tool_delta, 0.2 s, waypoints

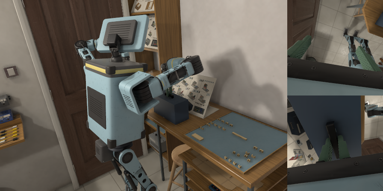R 118 617 1439, 0 100 1, -86 0 -51, 16. L -208 442 1722, 0 100 0, 60 0 -80, 110. Base. Camera 791, -4 39 92, 99 12 0

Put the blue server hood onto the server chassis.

R501499500500500500520 L500501501500500500500
